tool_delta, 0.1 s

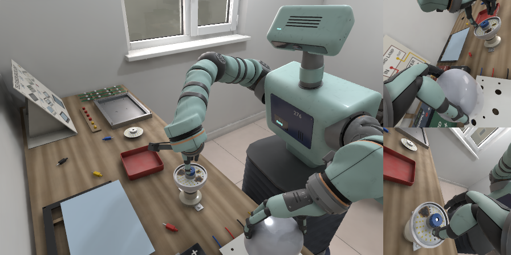R -2 445 495, 0 100 0, 23 0 97, 46, tips 13 10 105, 18 69 105, 4 69 105. L 158 398 259, 0 100 0, 100 0 -2, 81, tips 13 12 102, 18 -90 103, 3 -90 104. Base. Camera 591, 0 54 84, 100 0 0

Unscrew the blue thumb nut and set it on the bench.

R500500515500500512500t500500500i500500499 L500500500500500500494t499480503i498526504m501514501 B500500500
